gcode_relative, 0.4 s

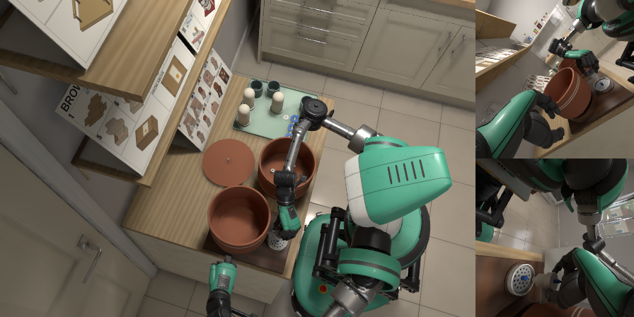R 362 128 129, 30 39 -87, -79 61 0, 17, tips 13 23 124, 15 67 125, 6 43 67, -10 40 60, -21 39 54. L 500 332 246, 18 -25 -95, -3 97 -26, 24, tips 15 -27 124, 24 -66 126, 7 -66 125, -10 -41 66, -22 -39 60. Base. Camera 396 550 1556, 12 -42 -90, -96 -27 0

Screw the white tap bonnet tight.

T1 G91 G1 X-0.4 Y0.5 Z0.6 A0.2 B0.0 C-14.2 S1.5
T1 M100 (thumb) 1.9 1.1 0.0
T1 M100 (middle) 0.0 1.0 -2.8
T1 M100 (ring) 0.1 0.8 -1.6
T1 M100 (little) -0.3 1.1 -2.0
T2 G91 G1 X0.0 Y0.0 Z0.0 A0.0 B0.0 C0.0 S24.5
